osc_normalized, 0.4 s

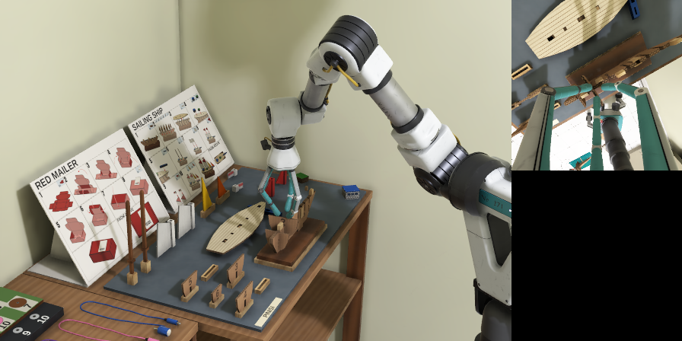R 213 -587 141, -9 -6 -99, -89 46 5, 22, tips 0 -17 199, 15 8 199, -15 9 200. Base. Camera 1321 961 1118, -50 -76 -41, -84 54 1

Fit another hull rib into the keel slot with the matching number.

[0.001, 0.002, -0.086, 0.013, -0.006, -0.014, 0.75, 0.000, 0.000, 0.000, 0.000, 0.000, 0.000, 0.000, 0.000, 0.000, 0.000, 0.000, 0.000]
